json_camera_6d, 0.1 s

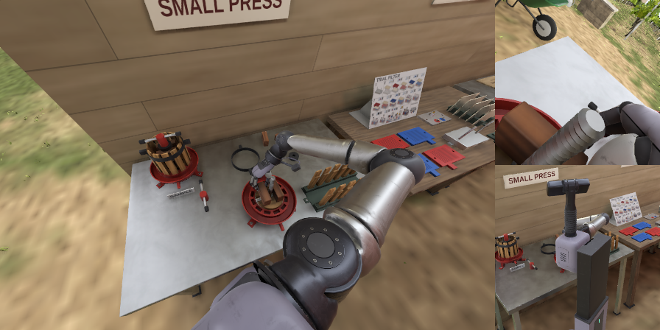R 54 82 651, 6 75 66, -94 26 -21, 23, tips 14 21 104, 21 56 106, 6 56 105, -8 36 47. Base. Head -40 52. Camera 710, 0 -61 -79
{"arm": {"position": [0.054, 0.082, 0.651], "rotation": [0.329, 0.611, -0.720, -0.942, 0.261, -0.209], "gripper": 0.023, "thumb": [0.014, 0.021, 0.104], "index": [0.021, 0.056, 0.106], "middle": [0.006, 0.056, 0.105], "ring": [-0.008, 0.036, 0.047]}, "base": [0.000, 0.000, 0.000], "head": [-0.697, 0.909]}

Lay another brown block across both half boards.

{"arm": {"position": [0.056, 0.084, 0.657], "rotation": [0.319, 0.588, -0.743, -0.945, 0.256, -0.202], "gripper": 0.008, "thumb": [0.015, 0.038, 0.099], "index": [0.019, 0.047, 0.102], "middle": [0.005, 0.048, 0.102], "ring": [-0.008, 0.037, 0.047]}, "base": [0.000, 0.000, 0.000], "head": [-0.696, 0.909]}
